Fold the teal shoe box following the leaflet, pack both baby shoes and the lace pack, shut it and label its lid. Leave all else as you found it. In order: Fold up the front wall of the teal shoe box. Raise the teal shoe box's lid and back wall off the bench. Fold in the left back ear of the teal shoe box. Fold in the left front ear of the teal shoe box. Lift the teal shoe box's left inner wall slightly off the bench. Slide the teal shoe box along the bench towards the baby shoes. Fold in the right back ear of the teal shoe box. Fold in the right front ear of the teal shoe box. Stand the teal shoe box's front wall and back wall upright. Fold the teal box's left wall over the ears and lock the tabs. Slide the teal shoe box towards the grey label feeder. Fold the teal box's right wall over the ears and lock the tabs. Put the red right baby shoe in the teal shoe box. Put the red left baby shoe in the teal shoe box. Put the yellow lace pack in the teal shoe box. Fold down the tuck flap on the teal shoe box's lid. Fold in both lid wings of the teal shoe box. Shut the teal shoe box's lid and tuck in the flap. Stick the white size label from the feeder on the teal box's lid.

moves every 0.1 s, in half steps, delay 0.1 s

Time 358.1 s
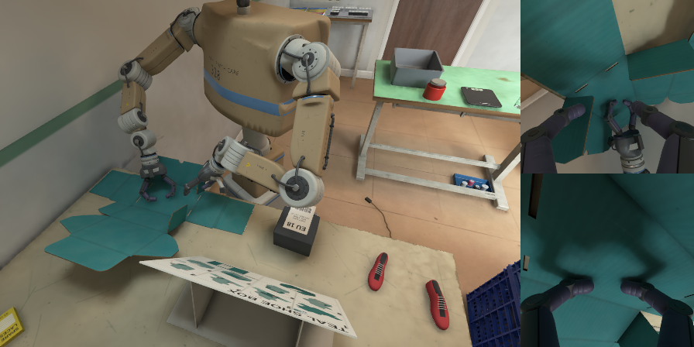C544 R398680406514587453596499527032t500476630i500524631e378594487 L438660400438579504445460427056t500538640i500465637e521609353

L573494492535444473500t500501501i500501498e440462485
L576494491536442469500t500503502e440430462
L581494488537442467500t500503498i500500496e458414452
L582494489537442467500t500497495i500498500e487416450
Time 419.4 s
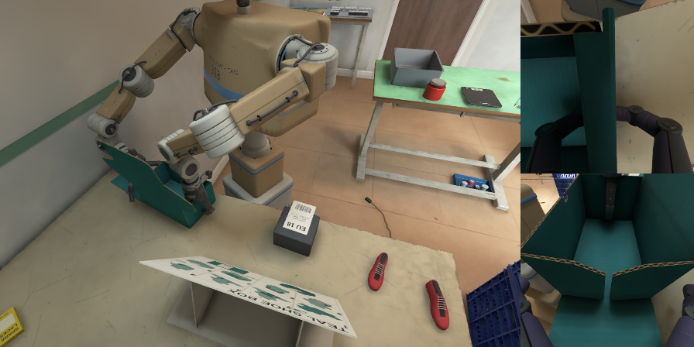C544 R392671417570559459449500414126t500398626i500602628e385593473 L440677389502600503586500448006t500512630i500489629e474574363

L506492508
Li500512493
Lt500491494i500513492
L504496501
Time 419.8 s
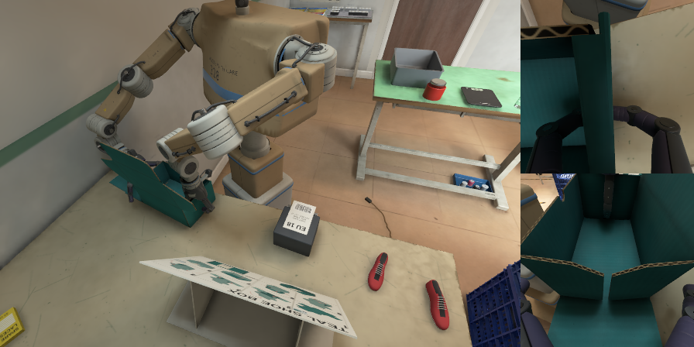C544 R392671417570559459449500414126t500398626i500602628e384593473 L441677390503600504586499449004t500510630i500489630e474573363

hold
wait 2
L504498499
L507498498
hold
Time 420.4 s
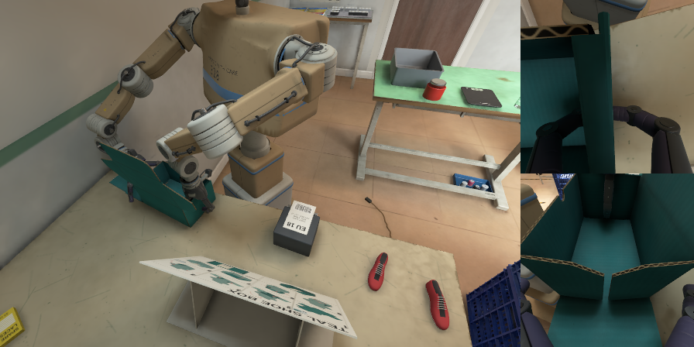C544 R392671417570559459449500414126t500398626i500602628e384593473 L441676390503600504586499449004t500510630i500489630e474573363

hold
hold
B499501502
B494504513
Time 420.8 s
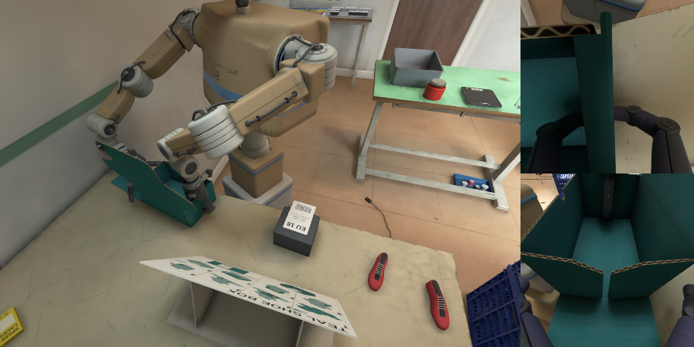C544 R392671417570559459449500414126t500398626i500602628e384593473 L441676390503600504586499449004t500510630i500489630e474573363

B487510530
B479515548
B473519560
B471520564
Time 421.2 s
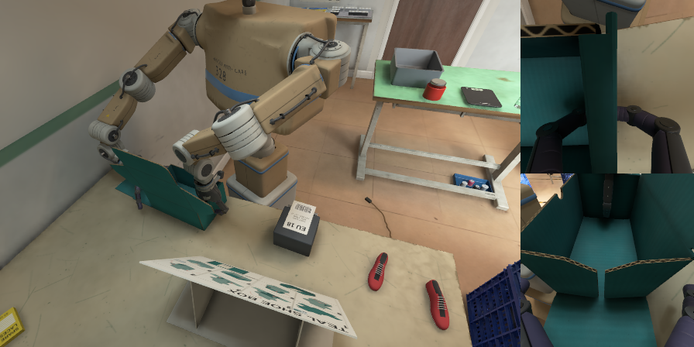C544 R404671409573559466458500409126t500398626i500602628e390593466 L456676386503600504591499458004t500510630i500489630e488573362

B472519562
B476516554
B483512538
L498498501 B492506520
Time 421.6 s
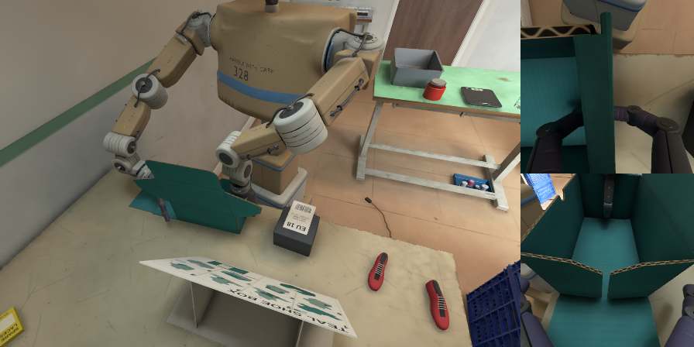C544 R427671398578559478473500404126t500398626i500602628e403593451 L482676384502600505596499473004t500510630i500489630e518573366

hold
hold
hold
hold
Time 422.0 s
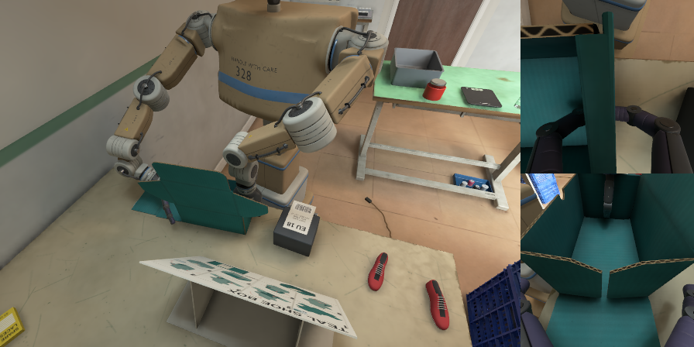C544 R429671397578559480475500403126t500398626i500602628e407593448 L484677384502600505597499475004t500510630i500489630e524573367

hold
hold
hold
hold
R490484507
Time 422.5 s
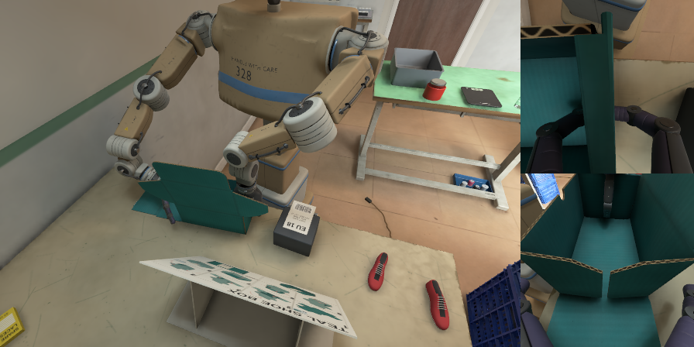C544 R429671397578559480475500403126t500398626i500602628e406593449 L485676384502600504597499475004t500510630i500489630e524573367

R473470513 L502496501
R463464514 L502496494500504500500
R461464518498498501500 L500496485500508500500
R453466534491494508500 L498498479500512500500
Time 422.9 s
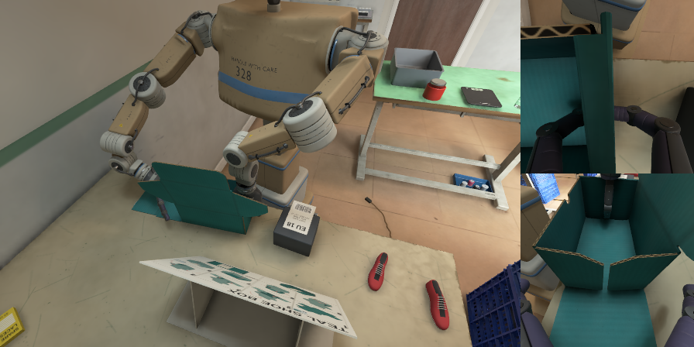C544 R424667398578559479475500403126t500398626i500602628e403590450 L484676384502600505597499474004t500510630i500489630e524573367

R439464553481488515500 L497498476500512500500
R430464569475484522500 L496496478500512500500
R426464574472482525500 L495496480500512500500
R425464578469480526500 L498498485500510500500
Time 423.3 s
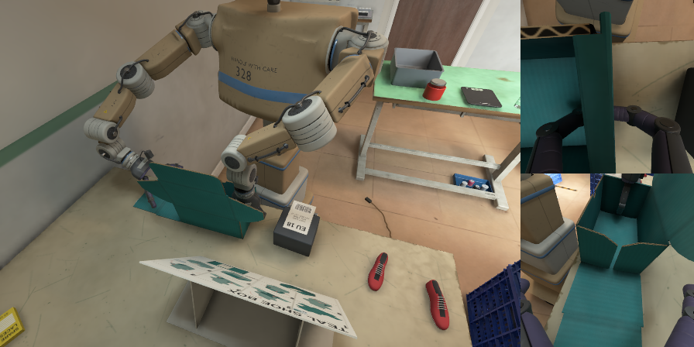C544 R411661407574564478482487403126t500398626i500602628e391584460 L483676379503600505594499466004t500510630i500489630e523572367

R434466570472480525500 L500498492
R462476545483488516500 L504502495500502500500
R488488519 L505508497
L504512499
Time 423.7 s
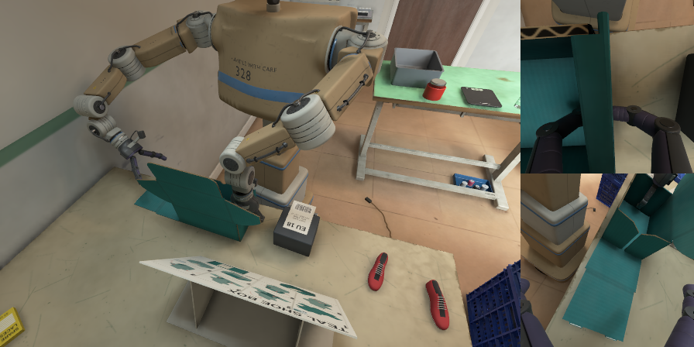C544 R397655420565571473497467406126t500398626i500602628e380578480 L483677377503600504593499462004t500510630i500489630e523572367

L504512501
L504512501500500500500
R504498501500500500500
L504512499
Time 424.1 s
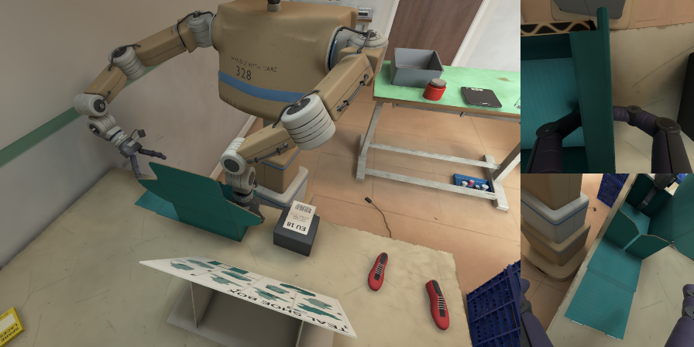C544 R397655420565571473497467406126t500398626i500602628e380578479 L483677377502600504592500462004t500510630i500489629e523573368

hold
hold
hold
R504496499
hold
R504496499
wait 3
Rt500504503i500496503
Rt500512511i500487510
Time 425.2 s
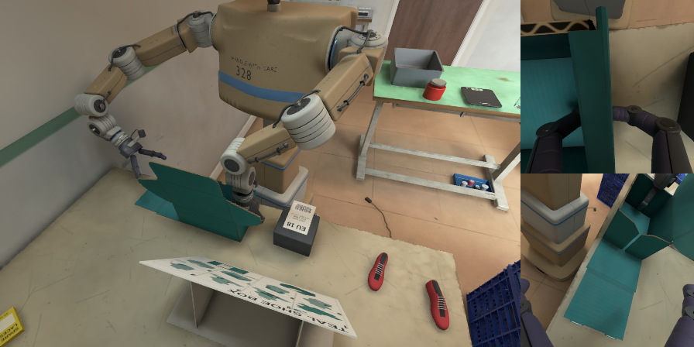C544 R397655420565571473497467406126t500398626i500602629e380579479 L483677377502600504592500462004t500510630i500489629e523573368

Rt500521516i500478515
Rt500523516i500476515
Ri500481510
Rt500509505
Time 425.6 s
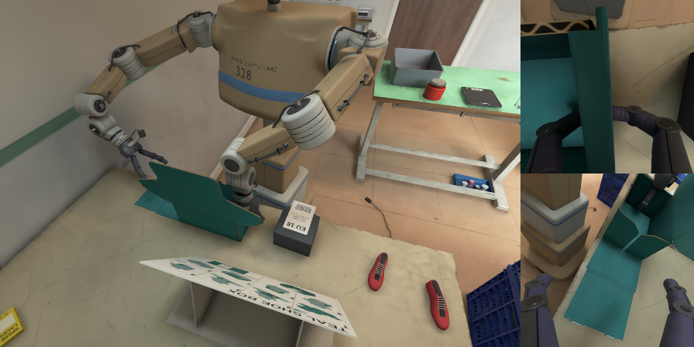C544 R397655420565571473497467406126t500420643i500581643e380579479 L483677377502600504592500462004t500510630i500489629e523573368

hold
hold
R498500499496490507500t500506500i500493501
R492504498494480513500t500512500i500487501
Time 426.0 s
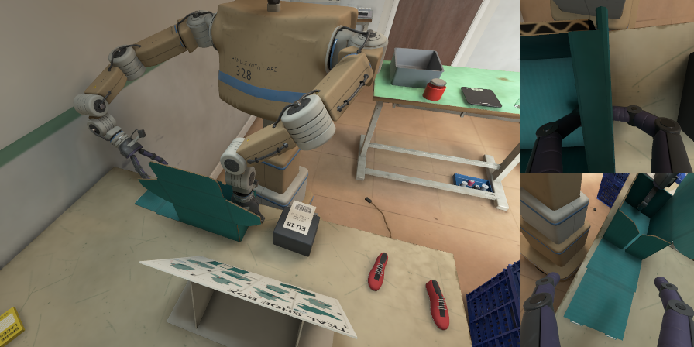C544 R397655420565571473498467406126t500426646i500574646e380579479 L483677377502600504592500462004t500510630i500489629e523573368

R491506495493476517500i500487500
R491506495493476517500t500510500i500489500
R491506495493476517500t500507500i500490500
R493506496492476519500t500506500i500489500
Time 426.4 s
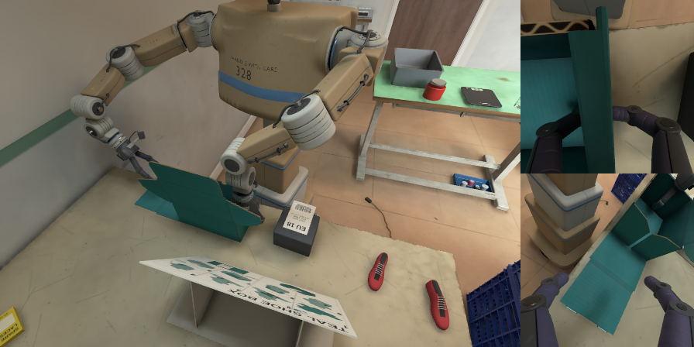C544 R395657419561577480517463409103t500439646i500559647e381576473 L483677377502600504592500462004t500510630i500489629e523573368

R492508498492476519500t500505500i500489500
R492506498493476517500t500506500i500489499
R491506495493476517500t500507500i500489494
R493506496493476517500t500508499i500488489
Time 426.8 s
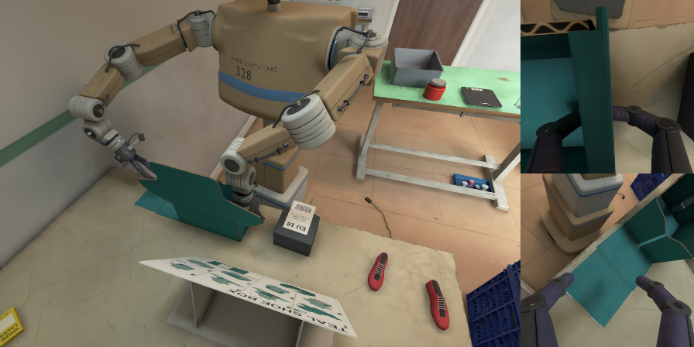C544 R392659419555583486537461415083t500447646i500546646e383574469 L483677377502600504592500462004t500510630i500489629e523573368

R492508498492476519500t500508499i500487485
R490508497492476519500t500508496i500495493
R490506497493476517500t500508493i500497493
R493506496493476517500t500508490i500498497
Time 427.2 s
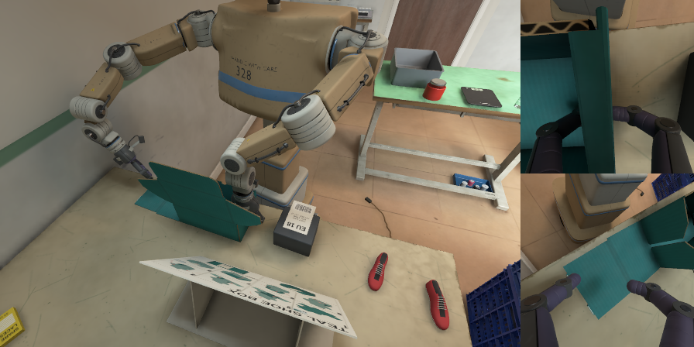C544 R390662418546588490555463425060t500457644i500533634e383573467 L483677377502600504592500462004t500510630i500489629e523573368

R493506496493476517500t500510487i500498497
R492506498493476517500t500511495i500493498
R490506497493478517500t500499501i500499500
R490508497492476519500t500499499i500501500
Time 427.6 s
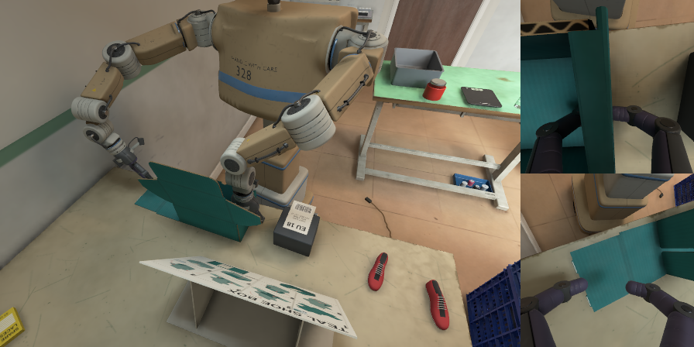C544 R387664417537592493571467438044t500469633i500529630e384571465 L483677377502600504592500462004t500510630i500489629e523573368

R492506498492476519500t500499496
R492506498493476517500t500505497i500495498
R490508497493476517500t500508500i500486495
R492510498493478517500t500501499i500501500
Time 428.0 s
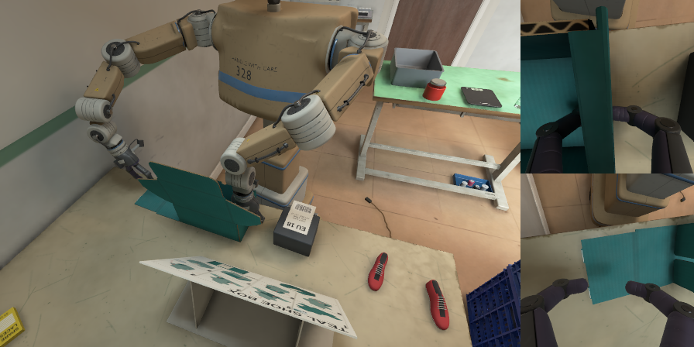C544 R385666417527596494584473453043t500469631i500528630e384570465 L483677377502600504592500462004t500510630i500489629e523573368

R494516498494482515500i500505502
R496524501495486511500
R500536500
R502544501
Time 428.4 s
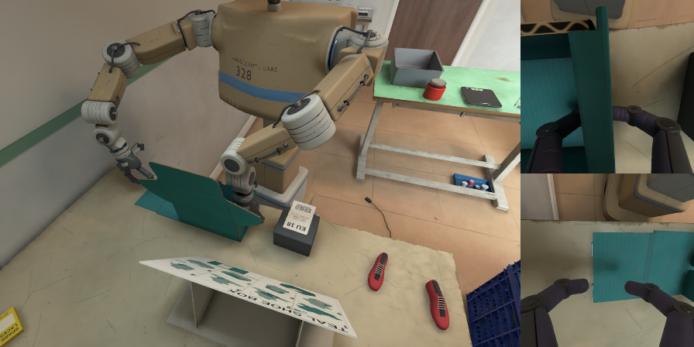C544 R383671416519598493591479465044t500469630i500530631e384571465 L483677377502600504592500462004t500510630i500489629e523573368

R505544497502500507500
R507536498503500511500
R509522498504500509500
R508510500502502507500
